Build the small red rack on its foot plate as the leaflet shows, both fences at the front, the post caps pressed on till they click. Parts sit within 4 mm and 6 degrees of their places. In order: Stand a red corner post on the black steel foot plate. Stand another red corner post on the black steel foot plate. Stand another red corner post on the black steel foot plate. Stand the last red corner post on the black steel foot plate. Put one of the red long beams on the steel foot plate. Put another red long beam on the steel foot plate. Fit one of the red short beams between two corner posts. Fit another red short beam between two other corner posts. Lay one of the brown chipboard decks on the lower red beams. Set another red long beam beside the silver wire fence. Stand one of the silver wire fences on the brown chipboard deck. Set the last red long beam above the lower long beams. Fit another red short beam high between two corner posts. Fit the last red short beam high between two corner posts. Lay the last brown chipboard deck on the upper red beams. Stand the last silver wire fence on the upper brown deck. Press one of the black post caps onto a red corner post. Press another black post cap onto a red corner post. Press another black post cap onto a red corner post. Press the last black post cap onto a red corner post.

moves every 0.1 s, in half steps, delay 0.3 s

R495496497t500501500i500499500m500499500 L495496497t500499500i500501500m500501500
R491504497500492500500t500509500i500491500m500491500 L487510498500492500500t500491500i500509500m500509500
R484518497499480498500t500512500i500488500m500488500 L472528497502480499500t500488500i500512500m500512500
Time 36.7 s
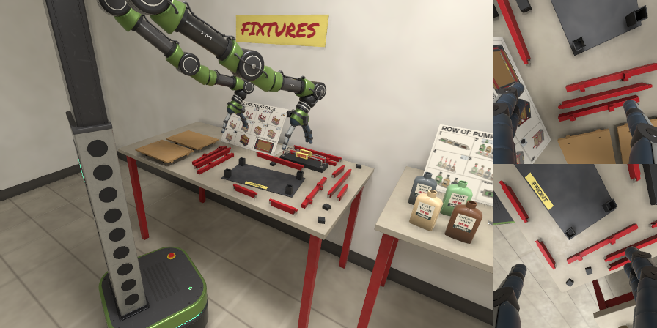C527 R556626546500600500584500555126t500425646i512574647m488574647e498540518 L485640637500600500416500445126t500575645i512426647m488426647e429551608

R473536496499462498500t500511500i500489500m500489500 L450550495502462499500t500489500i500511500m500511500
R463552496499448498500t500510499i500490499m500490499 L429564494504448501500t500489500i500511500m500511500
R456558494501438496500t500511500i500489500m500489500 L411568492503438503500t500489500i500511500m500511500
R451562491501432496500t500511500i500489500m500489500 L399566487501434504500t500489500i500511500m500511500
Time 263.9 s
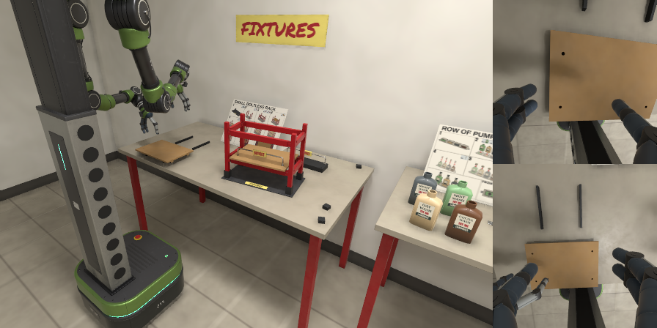C527 R403620669508599508584498445100t500441646i512557647m488558647e400588572 L356659670515599495580485441100t500559645i512442646m488442646e304594602

R490606406503502516500 L499522498
R487610403503504516500 L499524498
R488612405505504515500 L500524500
R486614408504506513500 L500524500
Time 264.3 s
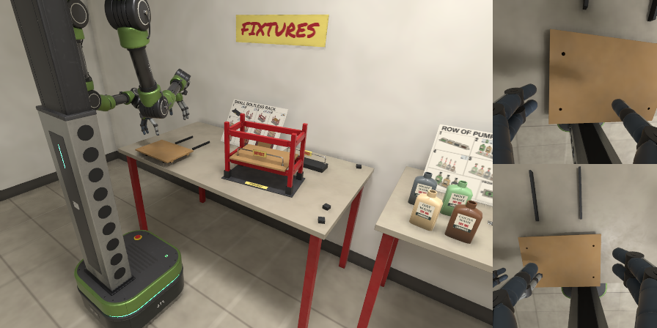C527 R401634658501600510583504444100t500441646i512557647m488558647e398592559 L356662670514599495579485441100t500559645i512442646m488442646e305594603

R489616422504504511500 L500522500
R493614439503504509500 L499518498
R496596461
R498574480
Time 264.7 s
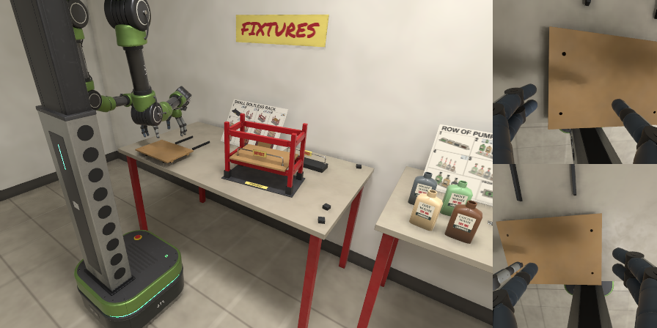C527 R399653643493599512581512443100t500441646i512557647m488558647e395594543 L356666670514599495580485441100t500559645i512442646m488442646e305594604

R497544491
R499522496 L498500501
hold
hold
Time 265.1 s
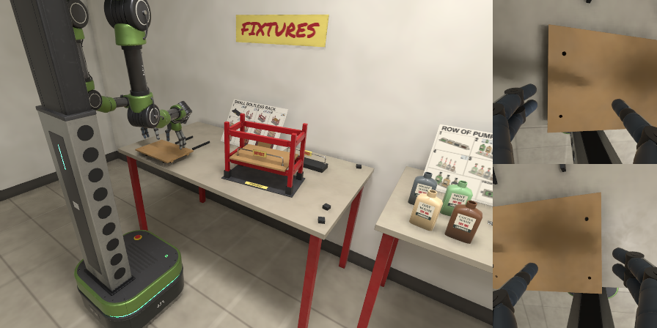C527 R399666639491599513580515442100t500441646i512557647m488558647e395594540 L356667670514599495579485441100t500559645i512442646m488442646e305594604

hold
R499530498 L501528497501500497500
R500558500 L503556497
R498572501 L505570496
R497562503 L508562493
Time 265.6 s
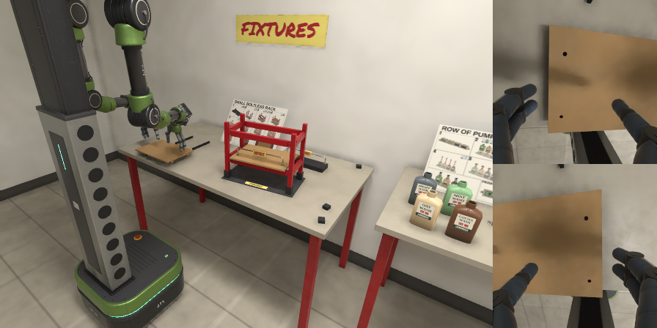C527 R399667639491599513580515442100t500441646i512557647m488558647e395594541 L356667670515599495579485441100t500559645i512442646m488442646e305594604

R491542505 L511542490
R484522508 L515522487
R482508510 L515508487
R482502510 L514502485
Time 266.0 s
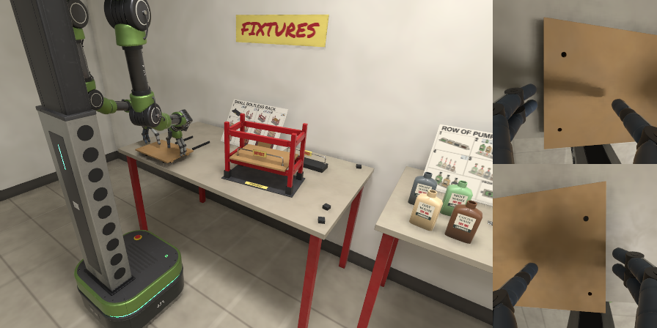C527 R398678639491599513580515442100t500441646i512557647m488558647e396594544 L357678670515599495579485441100t500559645i512442646m488442646e306594607

Ri500499500m500499500 L511500488
R493496504 L508498491i500504501m500504501
R496490501i500494501m500494501 L504492494i500507501m500507501
R496480501i500493501m500493501 L503480495i500509502m500509502
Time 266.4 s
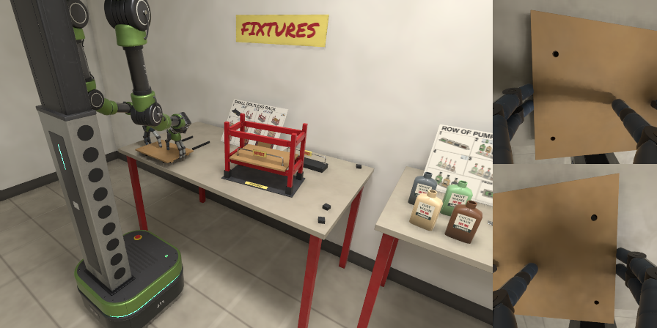C527 R396679641492599513580514442104t500441646i512562646m488562646e396594546 L359679668515599496579485441104t500559645i512438646m488438646e306594607

R496460499i500491501m500491501 L503460495i500510502m500510502
R496436501i500490501m500490501 L503436495i500511502m500511502
R504408505i500489502m500489502 L508410497i500512502m500512502
R512386511i500488502m500488502 L516390503i500513502m500513502
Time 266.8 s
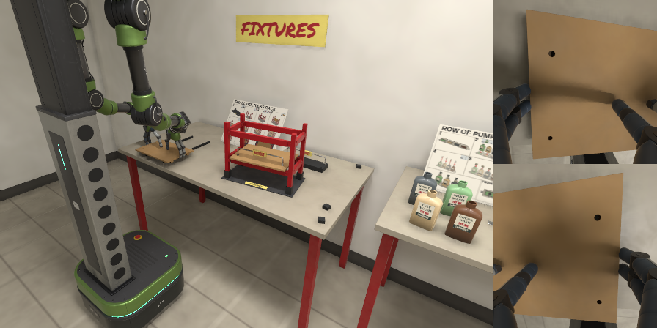C527 R396678641491599513580514442106t500441646i512564646m488564646e396594545 L360678668515599496579485441106t500559645i512436645m488436645e306595606

R531382523i500487502m500487502 L537384517i500514502m500514502
R552388536i500486502m500486502 L556388530i500515502m500515502
R569396549i500485502m500485502 L575396541i500515502m500516502
R580402556i500484502m500484502 L585404548i500516502m500516502
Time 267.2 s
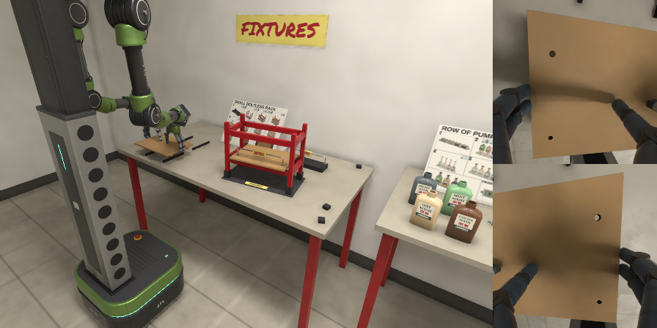C527 R397664642491599513580515442105t500441646i512563645m488563646e395594543 L361664669515599496580485441105t500559645i512437646m488437646e305594604

R583406559i500484502m500484502 L590408550i500516502m500516502
R585408558i500483502m500483502 L592408550i500516502m500517502
R585408558i500483502m500483502 L594408549i500517502m500517502
R584408556i500482502m500482502 L594408549i500517502m500518502
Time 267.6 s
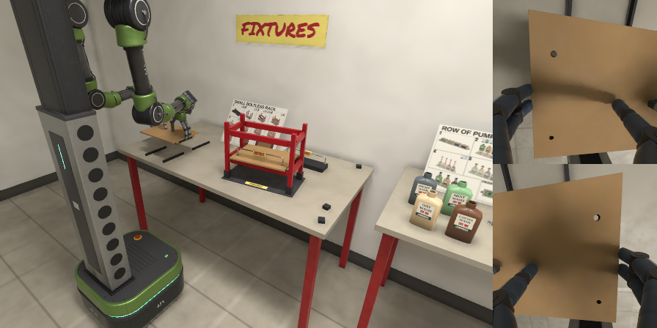C527 R408649649491599513580515442104t500441646i512562646m488562646e399594552 L371648676515599496580486441103t500559645i512438646m488438646e310594613

R585408558i500482502 L596410548i500518502
R583408559i500482502m500481501 L596410548m500518501
R583408559i500481502m500481501 L596410548i500518501m500518501
R583408559m500480501 L594408549m500519501
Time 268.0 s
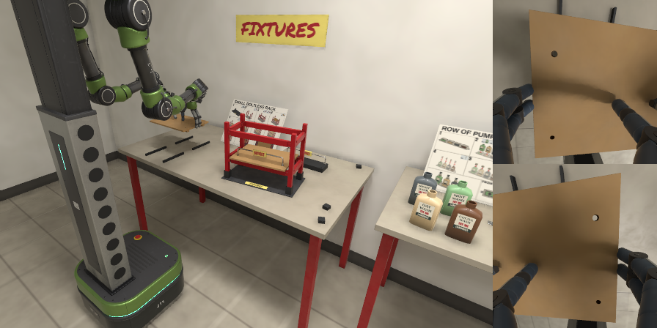C527 R423635658491599513580514442103t500441646i512561646m488561646e406590564 L385635685515599496580486441102t500559645i512439646m488439646e319591626

R581408560i500481502 L596408548i500519501
R581408560 L596408548m500519501
R581408560i500481501m500480501 L596408548
R578410558 L595408546i500519501m500519501
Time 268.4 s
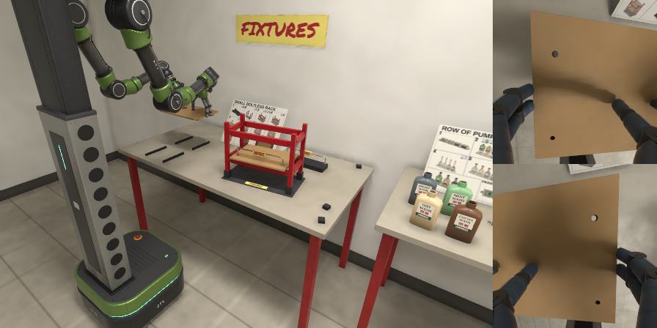C527 R437622667491599512580514442102t500441646i512560646m488560646e416584577 L400621694514599496580486441101t500559645i512440646m488440646e330585639

R568418551i500480501m500480501 L585418539
R552432542m500480501 L569432530i500519501m500519501
R528454529 L547454514
Rm500480501 Li500519501m500520501
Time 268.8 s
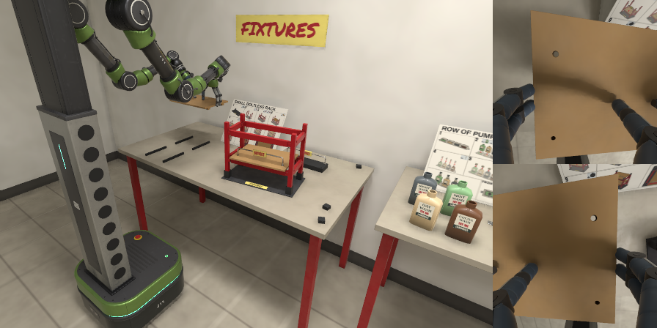C527 R452608676492599512580514441101t500441646i512559646m488559646e426574589 L414608704514599496580486441101t500559645i512441646m488441646e341574651

hold
hold
Rm500479502 Li500520501
Ri500480501
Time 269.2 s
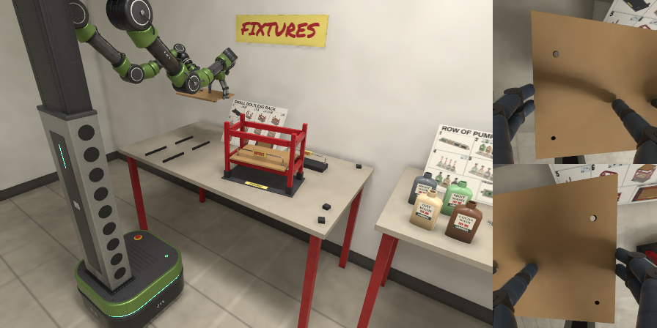C527 R458602680492599512580514441101t500441646i512559646m488559646e430569592 L420601708514599496580486441101t500559645i512441646m488441646e345570654

Lm500520502
B499497500
R489494504m500479501 Lm500521502 B498492501
B496486502
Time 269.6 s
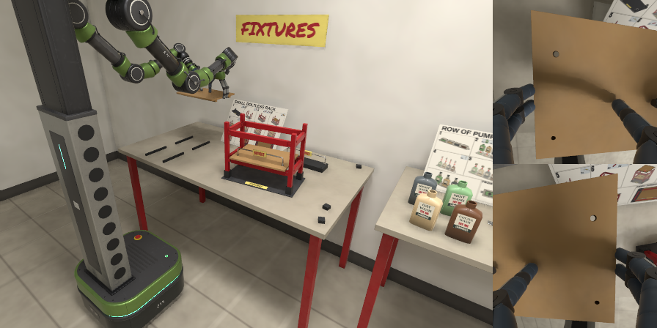C527 R458602680492599512580514441101t500441646i512559646m488559647e430569593 L420601708515599496580486441101t500559645i512441646m488441646e345570654

L510494486499502498500i500521501 B493480503
B491473504
Ri500480501m500478501 Lm500521501 B489466505
B488461506
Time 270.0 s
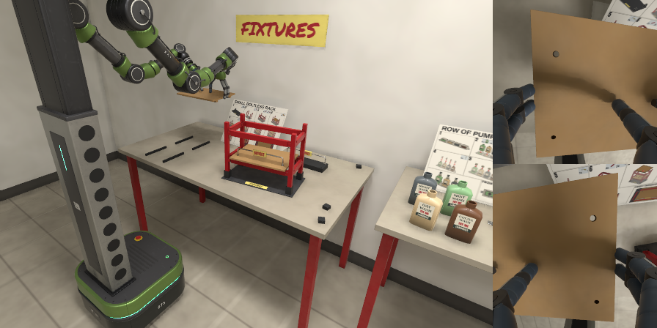C527 R460602678492599512580513442100t500441646i512558646m488559647e433569588 L422601705515599496580486442100t500559645i512441646m488441647e348570650

B486456506
B484451507
B483447508
B482443508
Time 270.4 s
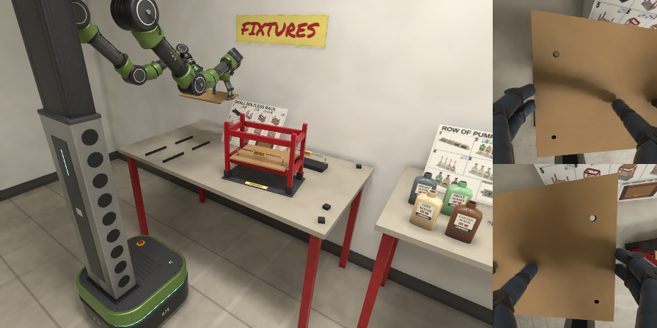C527 R468601666492599512581514443100t500441646i512558646m488558647e443569576 L429601693515599496581486443100t500559645i512442646m488442647e357570636

B481439508
B480436509
B479434510
Ri500480502 B479432510
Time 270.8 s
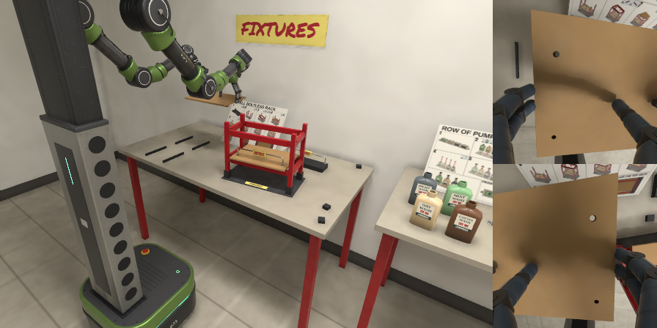C527 R480601649491599512582514445100t500441646i512558646m488558647e458569558 L440601675515599496582486445100t500559645i512442646m488442647e370570615

Lm500521500 B478431510
Li500521502 B478431510
B478431510
B479432510
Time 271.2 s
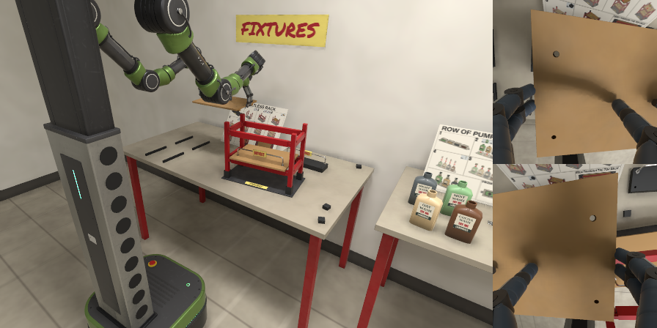C527 R496601628491599512584514447100t500441646i512558647m488558647e476569537 L455601653515599497584486447100t500559645i512442646m488442647e387570592

Ri500480501 B479434509
B480436509
Li500520501 B481438509
Lm500520501 B481441509
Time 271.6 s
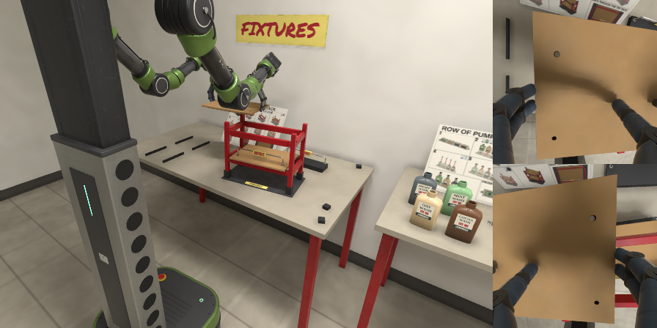C527 R512601608491599511585514450100t500441646i512558647m488558647e495569516 L471601632515599498585486450099t500559645i512442647m488443646e404570568

B482445508
Rm500477500 B484449507
B486454506
Ri500480500 B487459506
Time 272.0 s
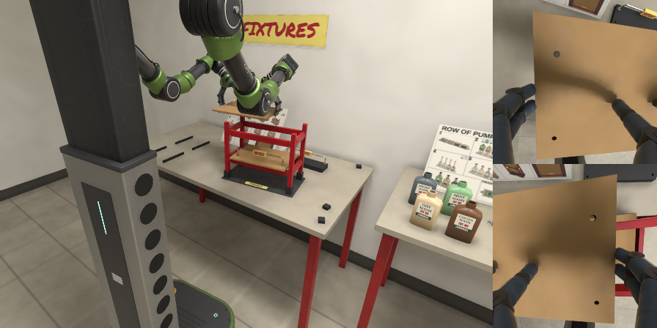C527 R527602590490599511587514452100t500441646i512558647m488558647e512569498 L486601613515599498587486452099t500559645i512442647m488443646e420570548

Li500519501m500519501 B489465505
B490471504
B492477503
Li500519500 B494483503
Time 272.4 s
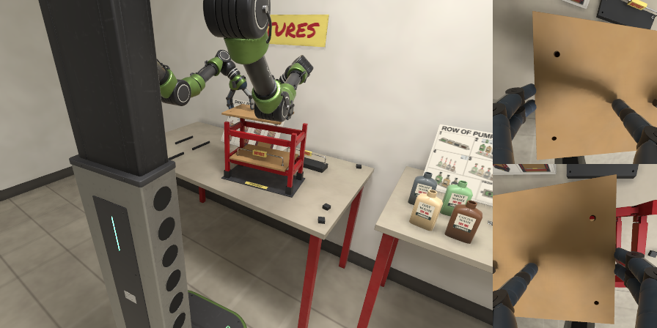C527 R539602577490599511588514454099t500441646i512557647m488558646e525569486 L497601599515599498588486454099t500559645i512442647m488442646e431570534

Rm500479501 B497489502
hold
hold
Ri500482501
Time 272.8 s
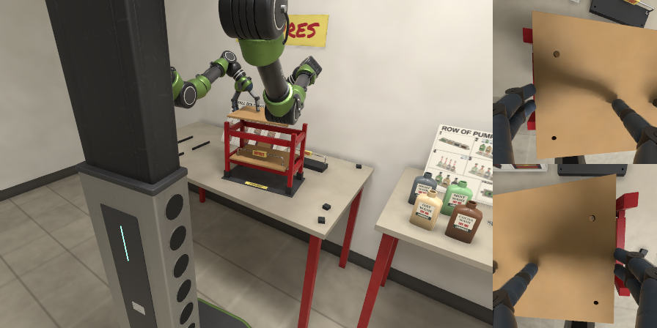C527 R544601571490599511588514455099t500441646i512557646m488557646e530569481 L502601592515599498588486455100t500559645i512442647m488442646e436570528

hold
hold
Li500519501
Rm500480501 L513494487
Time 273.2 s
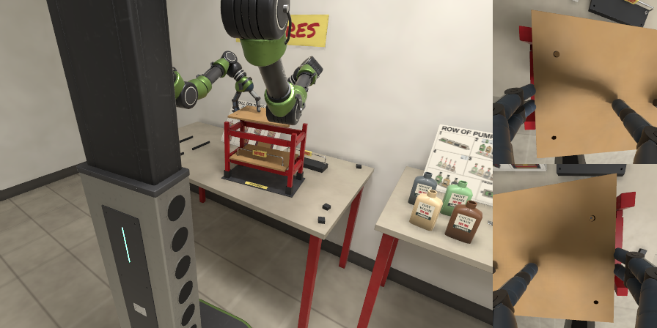C527 R544602571490599511588514455099t500441646i512557646m488557646e530569480 L502601593515599498588486455100t500559645i512442646m488442646e436570528

hold
Ri500483501
hold
hold
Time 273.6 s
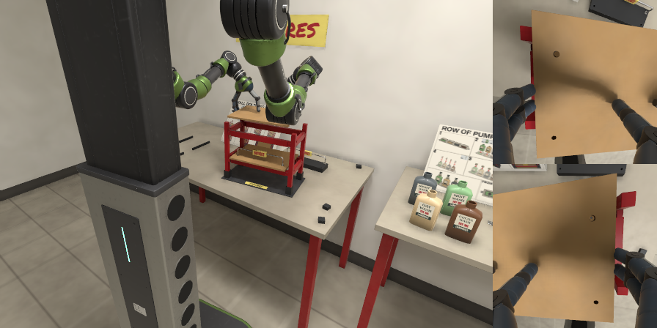C527 R544601571490599511588514455099t500441646i512557646m488558646e530569480 L502601592515599498588486455100t500559645i512442646m488442646e436570528

hold
hold
R491510503501500502500 L515510493
R495528504i500483502 L520528498497504499500
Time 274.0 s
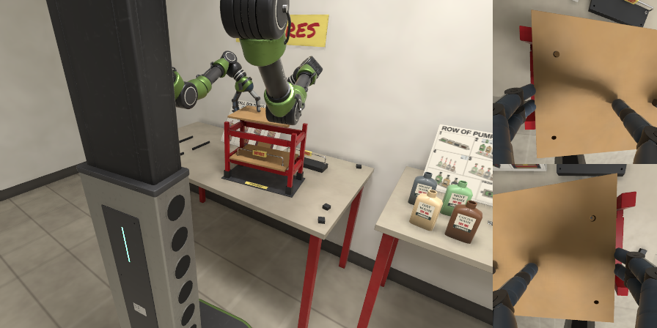C527 R544602571490599511588514455100t500441646i512558646m488558647e530569480 L502601593515599498588486455100t500559645i512442646m488442646e436570528

R496548506499500503500 L520548498
R493558504 L518560496
R491556503 L514558491
R488546502 L511548490
R485528501503500501500 L509528489i500519502m500519502
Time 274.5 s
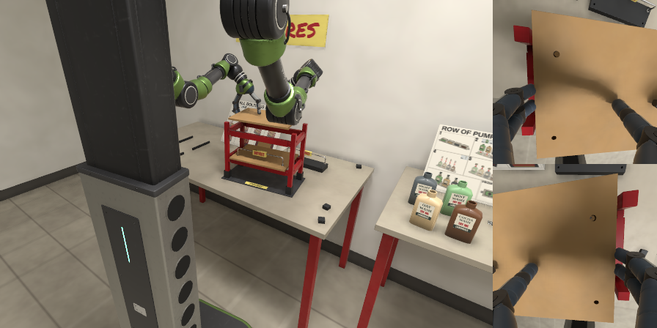C527 R545607571490599510588513454100t500441646i512558647m488558647e530569480 L503606593514599497588486454100t500559645i512442646m488442646e437569529

Ri500482501
R486502503
hold
Ri500482501 Lm500520501
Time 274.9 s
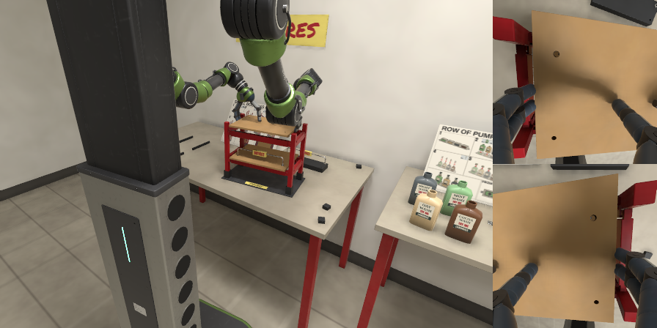C527 R545614571490599510588513454100t500441646i512558647m488558647e530570479 L503614593514599497587486454100t500559645i512441647m488441647e437570528

hold
R488498502 L510496492i500521501
R488500502 L510500492
R488504502 L510502492m500521501
R488506502 L510506491
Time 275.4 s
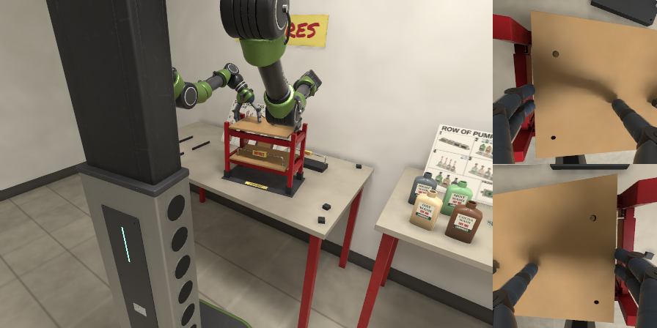C527 R545615572490599510588513454100t500441646i512558647m488558647e530570479 L503615593514599497587486454101t500559645i512441647m488441647e437570528

R488510502 L510508491
R488510502 L510510491
R488512502 L510512491
R488510502m500479501 L510512491m500521500
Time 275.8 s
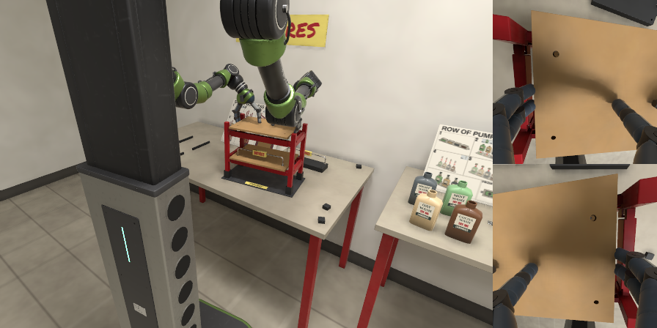C527 R545616572490599510588513454100t500441646i512558647m488558647e530570479 L504616594514599497587486454100t500559645i512441647m488441647e437570528

R488512502 L510512491
R486508503 L510508491i500521500
R486504503i500482500
hold
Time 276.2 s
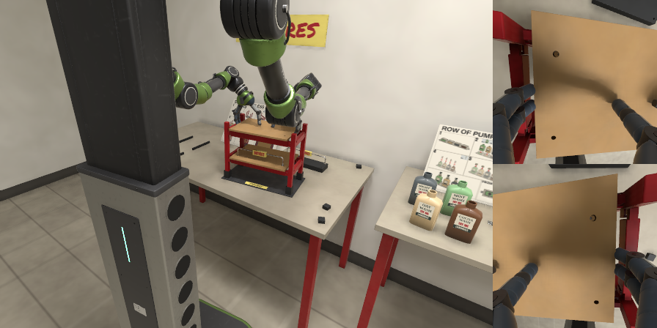C527 R546619572490599510588513454100t500441646i512558647m488558647e530571479 L504618593514599497587486454100t500559645i512442647m488442647e437570528

Li500520501m500520501
hold
hold
R491500499 L506498492m500519501
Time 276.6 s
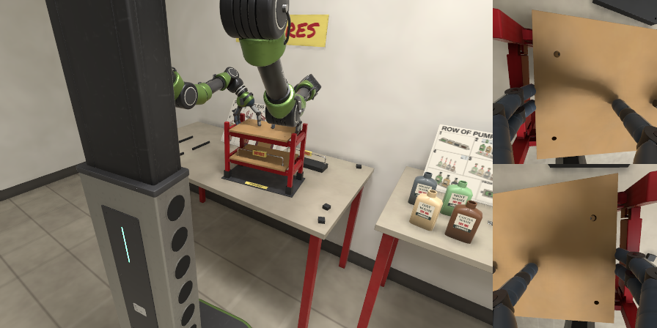C527 R546619572491599510588513454100t500441646i512558646m488558646e530570479 L503619594514599498588486454099t500559645i512443646m488443646e437570528

R495498497 L503498495
R499498496i500482502 L499498496
R501496496 L497496497i500518501
R501496496 L497496497i500517501
R499494496i500487501m500484501 L497494497i500515501m500515501
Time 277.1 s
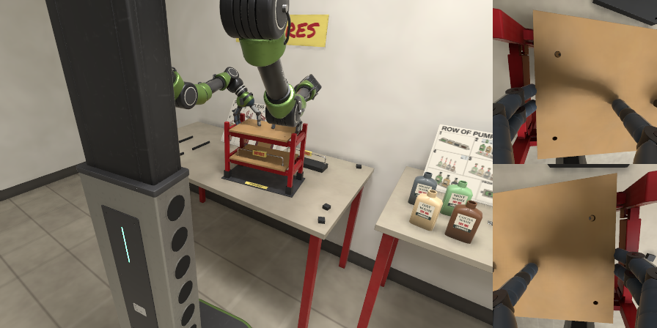C527 R546619571490599510588513454098t500441646i512556646m488556647e530570479 L503619594514599498587486454097t500559645i512445647m488445647e437570528

R497494497i500489501 L497494497i500513501m500513501
R497494497i500491501m500488501 L499494496i500511501m500510501
R497492497i500493500m500490500 L499492496i500509501m500508501
R499490496i500495500m500492500 L499490496i500507501m500506501
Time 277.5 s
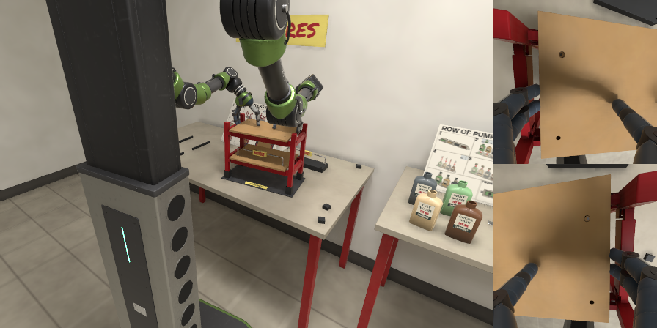C527 R547619571490599510588514454093t500441646i512551648m488551648e531571479 L502619594515599497587486453093t500559645i512449647m488449647e436570528

R501486496i500496500m500494500 L497486497i500505500m500505500
R503482495i500498500m500496500 L494480500i500503500m500503500
R504472494i500501500m500497500 L494472500i500502500m500501500
R504468494i500502500m500499500 L492466501i500499500m500499500
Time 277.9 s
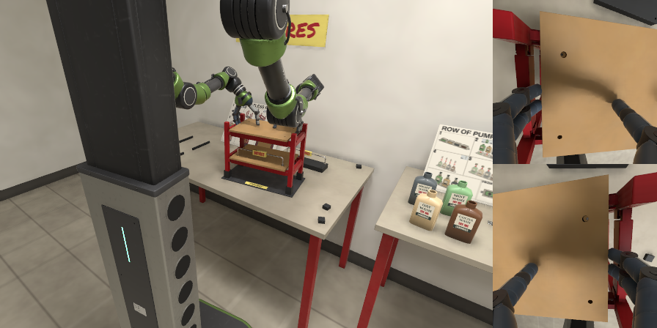C527 R548618570489599510588514454092t500441646i512550648m488550648e531571479 L501618594515599497587485453092t500559645i512450648m488450648e436570528

R503474495i500507500m500505500 L494474500i500494499m500494499
R501484496i500507499m500509499 Li500491499m500492499
Ri500506499m500509499 Lm500493499
hold
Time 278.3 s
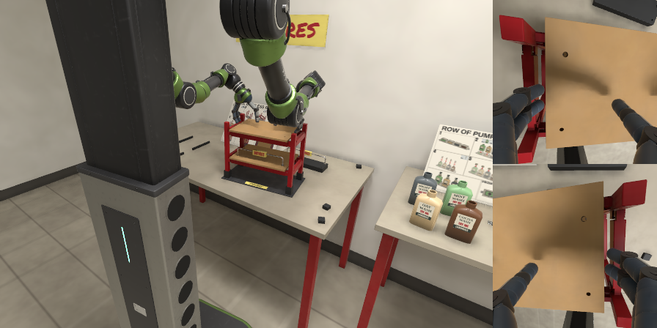C527 R548614570489599510588514454092t500441646i512552648m488549648e531570479 L501614595515599497587485453092t500559645i512450648m488449648e435570529

hold
hold
Lm500499500
hold
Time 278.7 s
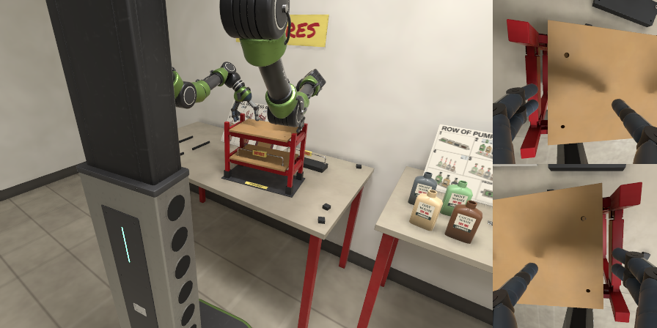C527 R548613570489599510588514454099t500441646i512558647m488558647e531570479 L500613595515599497587485453099t500559645i512443647m488442647e435570529

L497498497
R497498497
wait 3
R499468498t500503500i500496500m500496500 L499468496t500495501i500503500m500503500
R502438493500502500500t500511500i500489500m500489500 L500442494t500487501i500511500m500511500
R516408473500508500500t500511500i500488500m500488500 L508428479499496498500t500488500m500511500
R534398444496518499500t500511500i500488500m500488500 L516436459500494500500t500490500i500511500m500511500
R555412412494526500500t500511500i500488500m500488500 L527452436498490501500t500490500i500511500m500511500
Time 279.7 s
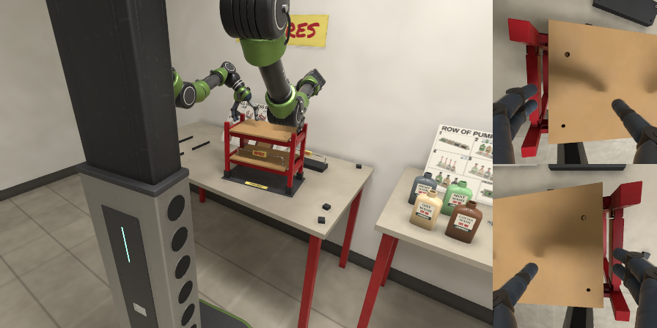C527 R548611570489599510588514454096t500443646i512556647m488556647e531570479 L500611595515599497587485453095t500556646i512444647m488444647e435570529

R569434391492534501500t500511500i500488500m500488500 L535468421498486501500t500489500i500511500m500512500
R579460377489538499500t500511500i500488500m500488500 L538482412498484501500t500499500i500500499m500501500
R583480369489542499500t500512500i500488500m500488500 L541492408498484501500t500492498i500507499m500507499
R584494367489542499500t500502500i500499500m500499500 L541498406498484501500t500496500i500504500m500504500
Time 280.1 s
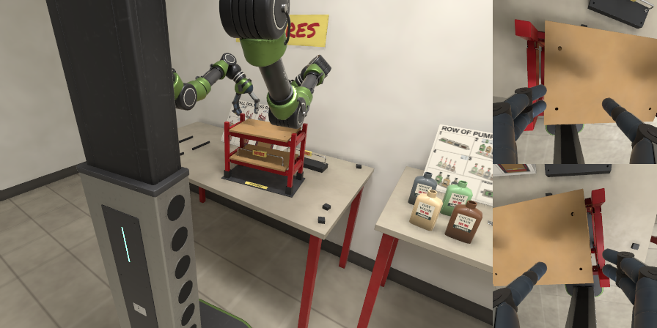C527 R554597561490599510583513445067t500457646i512541647m488541647e534573474 L503602589516599497589485457067t500542646i512458647m488458647e436573524

R582500367489542499500t500509498i500493499m500493499 L541502406498484501500m500505500
R582506367489542499500t500504500i500496500m500496500 L540504405497484499500t500494500i500505500m500505500
R581508368489544497500t500508498i500494499m500494499 L540504405497484499500t500484496i500512498m500512498
R580512366489544497500t500517495i500486497m500486497 L538506405497484499500t500501500i500501500m500501500
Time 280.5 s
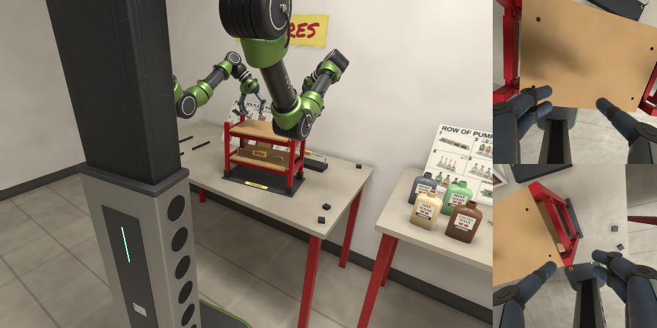C527 R568593541492599507568510428047t500467646i512531647m488531647e536579462 L510600574515599498592485465054t500535645i512464646m488465647e437578515

R580512366491544497500t500504499i500497499m500497499 L538506405497484499500
R580514366491546497500t500496502i500502501m500503501 L536508406497484499500
R581516368491546497500 L537508408497484499500m500497500
R579518369492548496500i500504501m500504501 L537508408497484499500
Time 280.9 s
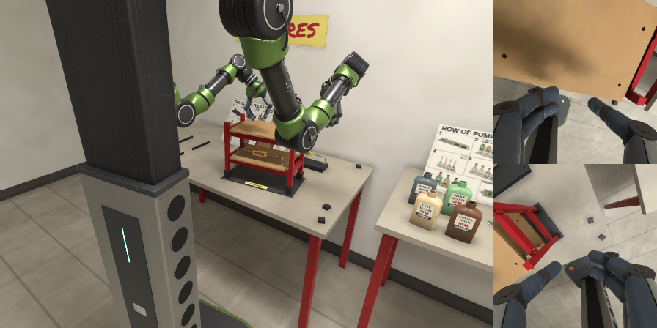C527 R581595519494600503549505413023t500480643i512521645m488521645e537583451 L517601559516599498595484474041t500528644i512470646m488471646e437583505

R579518369492548496500 L536508410499482498500
R579520369494548496500 L534508411499482498500
R577520371494548494500 L533508415499484498500
R568518387494542494500 L529508427499486498500
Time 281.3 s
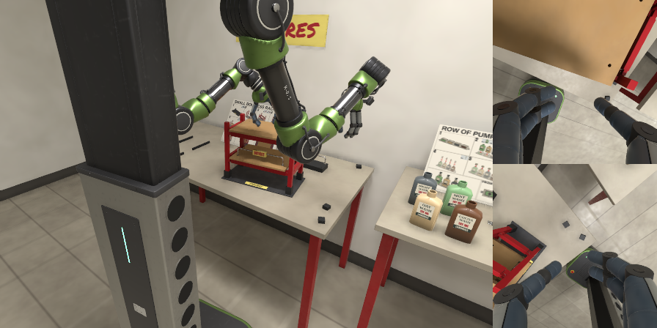C527 R595598498496600500524501403035t500473646i512525646m488526646e538586441 L523603544516599498597484483051t500535646i512467647m488467646e436586497

R554514408494534496500 L522506444499488498500
R533508441497522497500 L511504465
L504502482
R503500489
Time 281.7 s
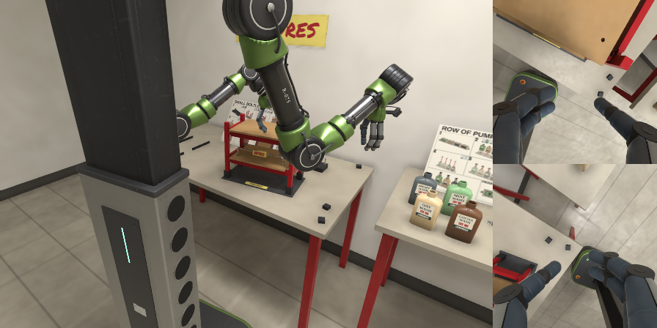C527 R608601478498600498499498400036t500473646i512526646m488526646e538587435 L529604531517599500598483492051t500535646i512467647m488467646e435588491

hold
hold
R497498499499500498500
hold
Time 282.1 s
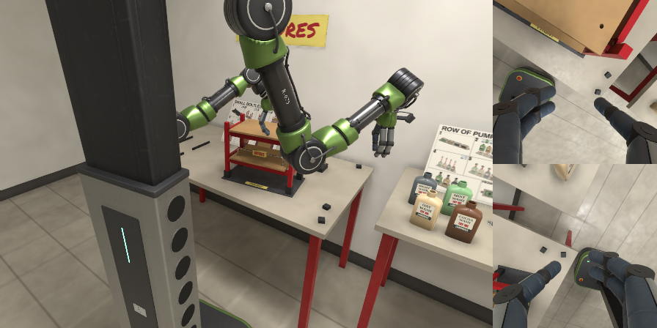C527 R611602473498600497492497400036t500473646i512526646m488526646e538587433 L530605528517599500598483494051t500535646i512467647m488467646e435588490

L496498499
hold
hold
B501501501
B506504504
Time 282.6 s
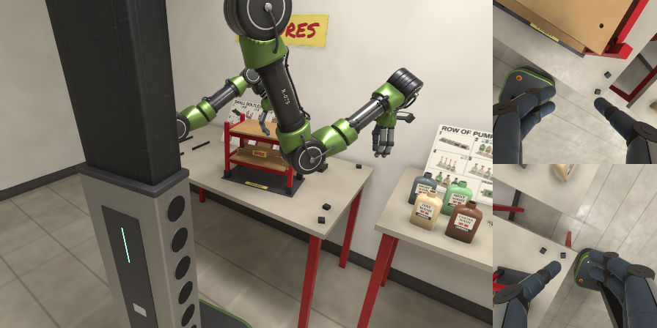C527 R611602473499600497492497400036t500473646i512526646m488526646e538587433 L530605528517599500598483494051t500535646i512467647m488467646e435588490

B512509509
B519513513
B525518517
B531523522
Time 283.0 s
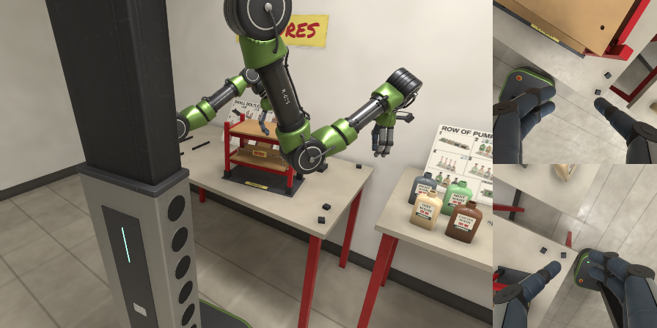C527 R610602475499600497493497400036t500473646i512526646m488526646e537587438 L529604530517599500598483495051t500535646i512467647m488467646e433588493

B536527526
B540530529
B544533532
B548536535
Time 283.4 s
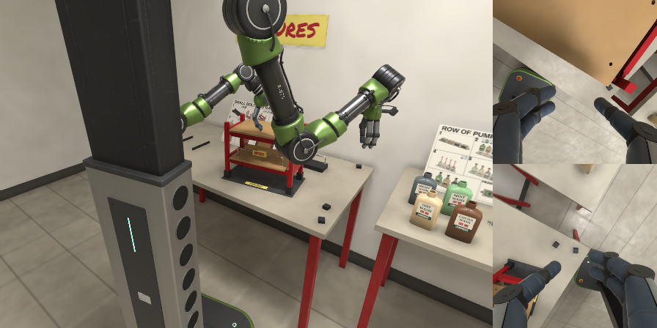C527 R605602500499600497499497400036t500473646i512526646m488526646e534587459 L521605550517599501599483501051t500535646i512467647m488467646e427588508

B551538538
B553540539
B555542540
B557543541
